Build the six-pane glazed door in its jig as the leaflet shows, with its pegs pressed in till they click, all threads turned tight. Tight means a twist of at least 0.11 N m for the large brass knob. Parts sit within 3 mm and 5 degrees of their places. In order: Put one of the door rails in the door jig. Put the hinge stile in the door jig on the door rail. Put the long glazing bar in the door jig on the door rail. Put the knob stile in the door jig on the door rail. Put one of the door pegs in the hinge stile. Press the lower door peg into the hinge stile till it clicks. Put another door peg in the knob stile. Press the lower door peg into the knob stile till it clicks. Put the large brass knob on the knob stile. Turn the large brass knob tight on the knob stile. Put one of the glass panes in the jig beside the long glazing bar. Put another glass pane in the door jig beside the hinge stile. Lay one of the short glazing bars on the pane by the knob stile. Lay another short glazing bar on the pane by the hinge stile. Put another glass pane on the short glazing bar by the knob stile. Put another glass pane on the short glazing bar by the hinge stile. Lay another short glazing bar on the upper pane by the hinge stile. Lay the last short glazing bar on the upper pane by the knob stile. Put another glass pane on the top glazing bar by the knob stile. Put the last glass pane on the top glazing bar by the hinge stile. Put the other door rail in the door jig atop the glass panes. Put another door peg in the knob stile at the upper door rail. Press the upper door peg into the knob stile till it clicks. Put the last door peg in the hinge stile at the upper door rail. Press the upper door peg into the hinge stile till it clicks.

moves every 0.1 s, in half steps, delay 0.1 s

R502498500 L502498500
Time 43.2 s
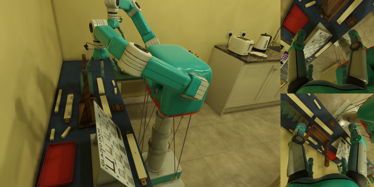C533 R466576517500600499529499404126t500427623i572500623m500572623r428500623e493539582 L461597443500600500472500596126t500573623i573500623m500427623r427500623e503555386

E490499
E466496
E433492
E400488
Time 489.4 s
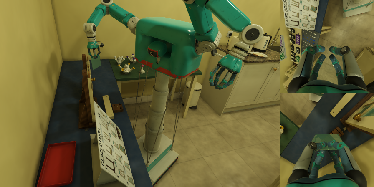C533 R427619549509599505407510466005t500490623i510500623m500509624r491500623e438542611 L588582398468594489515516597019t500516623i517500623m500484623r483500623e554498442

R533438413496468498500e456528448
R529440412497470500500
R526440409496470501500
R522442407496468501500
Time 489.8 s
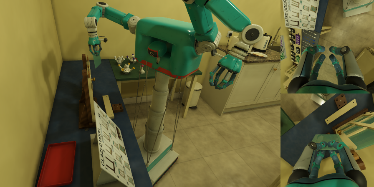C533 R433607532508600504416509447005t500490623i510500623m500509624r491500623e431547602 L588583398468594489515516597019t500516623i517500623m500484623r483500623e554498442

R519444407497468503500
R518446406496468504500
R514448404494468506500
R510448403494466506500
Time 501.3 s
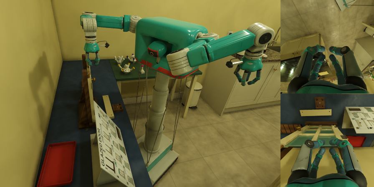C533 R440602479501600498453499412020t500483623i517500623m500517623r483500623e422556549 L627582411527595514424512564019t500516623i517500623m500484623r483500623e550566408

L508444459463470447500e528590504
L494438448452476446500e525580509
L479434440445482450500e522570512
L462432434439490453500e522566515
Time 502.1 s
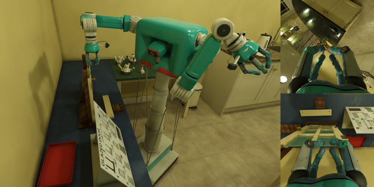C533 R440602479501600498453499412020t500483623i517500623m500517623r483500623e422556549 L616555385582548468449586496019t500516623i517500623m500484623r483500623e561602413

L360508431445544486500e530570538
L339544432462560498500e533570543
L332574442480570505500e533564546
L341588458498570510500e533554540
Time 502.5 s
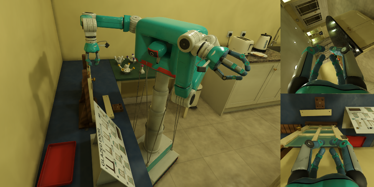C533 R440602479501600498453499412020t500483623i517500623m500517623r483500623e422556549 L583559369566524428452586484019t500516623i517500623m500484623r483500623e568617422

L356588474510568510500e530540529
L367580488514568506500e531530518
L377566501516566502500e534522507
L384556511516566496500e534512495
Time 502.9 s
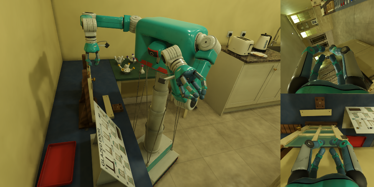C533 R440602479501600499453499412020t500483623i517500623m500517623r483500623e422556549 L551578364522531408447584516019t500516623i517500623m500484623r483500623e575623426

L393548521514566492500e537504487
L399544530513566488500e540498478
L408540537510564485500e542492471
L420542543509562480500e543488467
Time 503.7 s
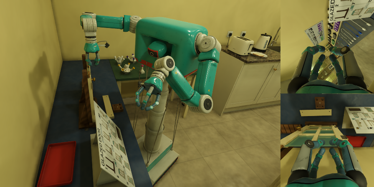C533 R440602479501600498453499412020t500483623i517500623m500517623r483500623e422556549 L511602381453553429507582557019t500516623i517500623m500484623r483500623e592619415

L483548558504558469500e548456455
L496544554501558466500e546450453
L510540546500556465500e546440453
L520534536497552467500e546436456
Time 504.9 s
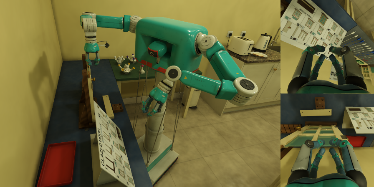C533 R440602479501600498453499412020t500483623i517500623m500517623r483500623e422556549 L524625399456587477589546504019t500516623i517500623m500484623r483500623e618582395

L542506498503514486500e527454496
L541504497503512486500e524462499
L537502498503510489500e523464501
L534502501503508492500e521466502
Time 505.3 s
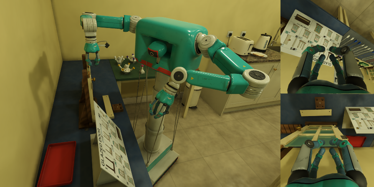C533 R440602479501600499453499412020t500483623i517500623m500517623r483500623e422556549 L532627399462591483593538496019t500516623i517500623m500484623r483500623e623575394

L530500499504508493500e520472503
L527500499503506494500e515480505
L521498499503504494500e516480502
L518498502e508486503
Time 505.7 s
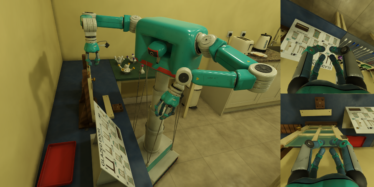C533 R440602479501600498453499412020t500483623i517500623m500517623r483500623e422556549 L538627399466593487594533492019t500516623i517500623m500484623r483500623e627569395

L513496499500502497500e507488502
L508498500501502499500
L506498500
hold
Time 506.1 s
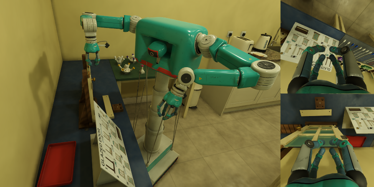C533 R440602479501600498453499412020t500483623i517500623m500517623r483500623e422557549 L541628399468594489595531491019t500516623i517500623m500484623r483500623e629566396

L501498501
hold
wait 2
R511498509503502506500t500497500i503500500m500503500r497500500
R524500519504502510500t500488500i512500500m500512500r488500500
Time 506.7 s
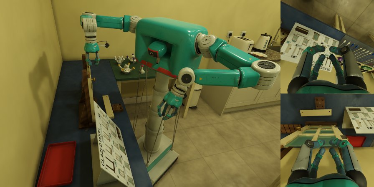C533 R440602479500600499453499412021t500483623i517500623m500517623r483500623e422556549 L541628399468594489595531491019t500516623i517500623m500484623r483500623e629566396

R544512535504502513500t500480500i520500500m500520500r480500500
R561528550505504514500t500475500i526500500m500526500r474500500
R568546560505504511500t500476499i525500500m500525500r474500500
R565558563504502507500m500518500r482500500
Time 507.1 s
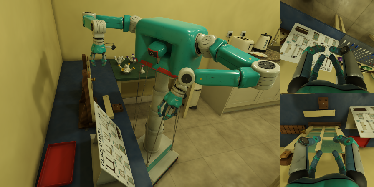C533 R448606486491600502451498413055t500465624i533500623m500533623r467500623e421557549 L541628399468594489595531491019t500516623i517500623m500484623r483500623e629566396

R556572562503500506500
R547582558503500506500t500497500
R535590555i502500500e500550514
R523592553501500501500
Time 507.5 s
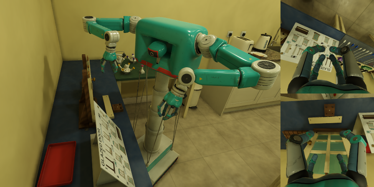C533 R461624500485599505450497413088t500449623i550500623m500550623r450500623e421567552 L541628399468594489595531491019t500516623i517500623m500484623r483500623e629566396

R509596550
R497598547501498499500
R485598545
R475596543500498497500
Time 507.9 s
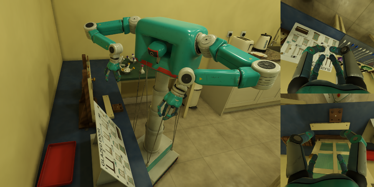C533 R462646510485599506451498413088t500449623i550500623m500551623r450500623e422579561 L541628399468594489595531491019t500516623i517500623m500484623r483500623e629566396

R466594540499498496500
R458592540497498494500e508522555
R451590541497496494500e507512551
R445586541497496491500
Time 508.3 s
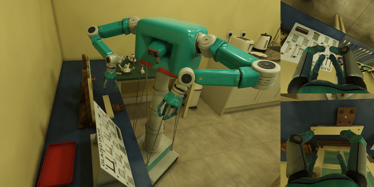C533 R454667519489599505452499412088t500449623i550500623m500551623r450500623e424585573 L541628399468594489595531491019t500516623i517500623m500484623r483500623e629566396

R447578534496496490500
R451572530495494489500
R467554520496494490500
R483538511497496491500
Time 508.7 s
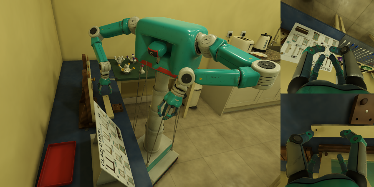C533 R443684526496600502455500411088t500449623i550500623m500551623r450500623e426587579 L541628399468594489595531491019t500516623i517500623m500484623r483500623e629566396

R496520504
R499504501
hold
hold
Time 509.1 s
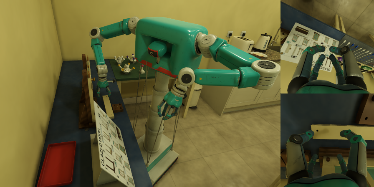C533 R441688526499600501456501410088t500449623i550500623m500551623r450500623e426588579 L541628399468594489595531491019t500516623i517500623m500484623r483500623e629566396

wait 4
R500498500
hold
hold
hold
R511498503499500499500
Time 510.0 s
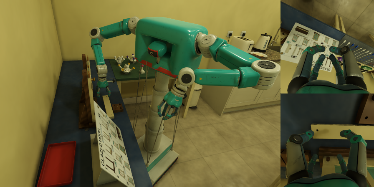C533 R441688526499600501456501410088t500449623i550500623m500551623r450500623e426588579 L541628399468594489595531491019t500516623i517500623m500484623r483500623e629566396

R521498505499502499500
R522498506
R521498505
R514498503499502499500
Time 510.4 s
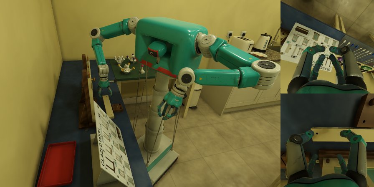C533 R445688527500600501455500410088t500449623i550500623m500551623r450500623e426589580 L541628399468594489595531491019t500516623i517500623m500484623r483500623e629566396

hold
R501498501500500500500
hold
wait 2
R501510501
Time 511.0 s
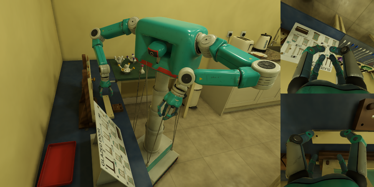C533 R446688527500600500455500411088t500449623i550500623m500551623r450500623e427589580 L541628399468594489595531491019t500516623i517500623m500484623r483500623e629566396

R501522501
R501536501
R503542500501500501500
R501542501
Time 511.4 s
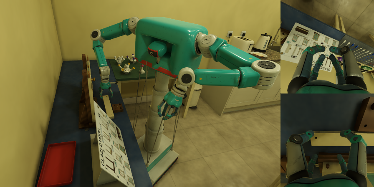C533 R446694527500600501455501411088t500449623i550500623m500551623r450500623e428595578 L541628399468594489595531491019t500516623i517500623m500484623r483500623e629566396

R501536501e507522487
R501530501e506516489
R500522500
R501512501
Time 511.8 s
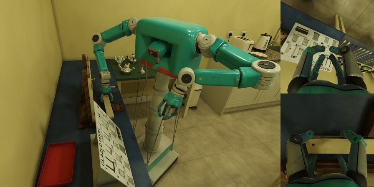C533 R446702527499600501455501411088t500449623i550500623m500551623r450500623e430599576 L541628399468594489595531491019t500516623i517500623m500484623r483500623e629566396

hold
hold
Rt500505500i496500500m500496500r504500500
Rt500506500m500495500r505500500
Ri495500500
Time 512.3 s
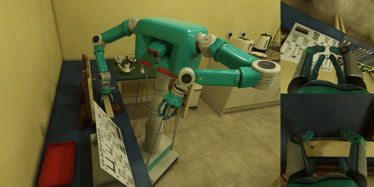C533 R446703528499600501455501411083t500452623i548500623m500548623r452500623e430599576 L541628399468594489595531491019t500516623i517500623m500484623r483500623e629566396

Rt500503500i495500500m500495500r505500500
Rt500504500i495500500m500495500r505500500
Rt500504500i495500500m500495500r505500500
Rt500505500i495500500m500495500r505500500
Rt500505500i495500500m500495500r505500500
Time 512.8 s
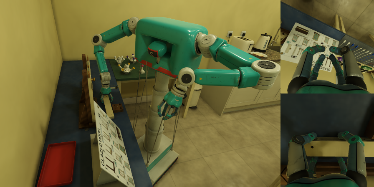C533 R446703528499600501455501411071t500458623i542500623m500543623r458500623e430599576 L541628399468594489595531491019t500516623i517500623m500484623r483500623e629566396

Rt500505500i499500500m500500499r501500500
Rt500505499i491500498m500491498r509500498
Rt500516496i475500493m500475493r525500493
Rt500526491i462500485m500461485r538500485
R500496500t500527490i462500484m500460484r540500483
R500484500
R500470500
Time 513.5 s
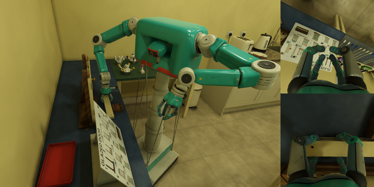C533 R446703528499600501455501411063t500463622i538500622m500539623r462500623e430599576 L541628399468594489595531491019t500516623i517500623m500484623r483500623e629566396

R500456500r538500484
R501448499t500525491
R500454500
R501464501
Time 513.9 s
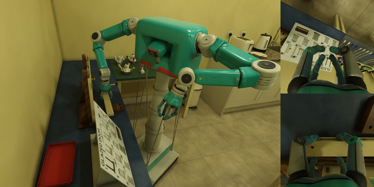C533 R446693527499600501455501411063t500463622i537500622m500539623r461500623e428593578 L541628399468594489595531491019t500516623i517500623m500484623r483500623e629566396

R501478501
hold
hold
hold
R501492499494496503500 L500496503504498499500t500509500i509500500m500491500r492500500
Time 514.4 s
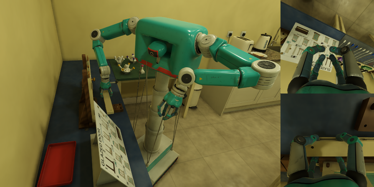C533 R446690528499600502455501411063t500463622i537500622m500539623r461500623e427591579 L541628399468594489595531491019t500516623i517500623m500484623r483500623e629566396

R503484497490490504500 L494496506510494499500t500513500i513500500m500487500r487500500
R504474493486486508500 L483494514517490498500
R506466486483482511500 L468490525521486496500
R509460478480478514500 L451486536526482495500
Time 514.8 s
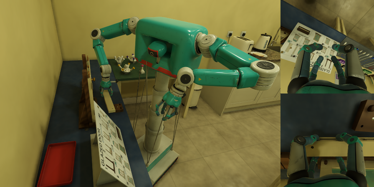C533 R447687526495600494462492408063t500463622i537500622m500539623r461500623e427589582 L538627401470595496595530499042t500528623i528500623m500473623r473500623e624568394

R514456465478474515500 L439484547530482494500
R517454454477474516500i464501485m499461483r538501484e496492496 L431478555533482494500
R518454447478474518500i464501485m499461483r538501484 L429474556530482494500
R520454440478474518500i464501485m499461483r538501484 L429470556528482492500
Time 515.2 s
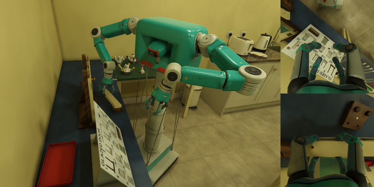C533 R449678517486596477482474405063t500463622i537500622m500539623r461500623e426588582 L525624412474596514596523518045t500529623i530500623m500471623r470500623e608573391

R522452433480476519500i464502485m499461483r538502484 L432468553531482492500
R525448427480476519500i464502485m499461483r538502484 L438472551531482492500
R528446421480474519500i464502485m499461483r538502484 L446478545530482491500
R529446420481476521500i464502485m499461483r538502484 L459490536527484491500
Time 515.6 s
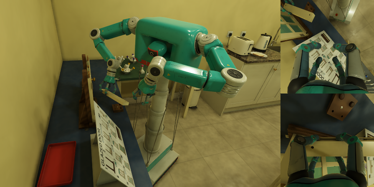C533 R453669504479590462502461408063t500463622i537500622m500539623r461500623e426590577 L512618422477593530594513533045t500529623i530500623m500471623r470500623e595575391

R529446417482476522500i464502485m499461483r538502484e500512436 L471500528524486494500
R532444417482476522500i464502485m499461483r538502484e500506431 L483508519518490496500
R532440417482478522500i464502485m499461483r538502484e503504431 L493510513513494496500
R533438419482478522500i464502485m499461483r538502484e508502429 L498506507
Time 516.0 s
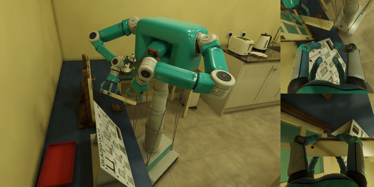C533 R459658486473580447526453416063t500463622i537500622m500539623r461500623e426592564 L505618428478587544590501544045t500529623i530500623m500471623r470500623e588579393

R535438420482480522500i464502485m499461483r538502484e510500427
R536438422482480525500i464502485m499461483r538502484e513498424
R537436423482480525500i464502485m499461483r538502484e516494427 L501498501
R539436427482482525500i464502485m499461483r538502484e519488427
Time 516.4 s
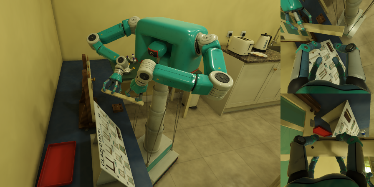C533 R466645467469568433547450428063t500463622i537500622m500539623r461500623e428592548 L505619429479586546590498545045t500529623i530500623m500471623r470500623e587580393

R539434430484482526500i464502485m499461483r538502484e522484427
R538438439484482529500i464502485m498461483r538502484e523484434
R535444447484484529500i464503485m498461483r538503484
R529456461484486526500i464503485m498461483r538503484
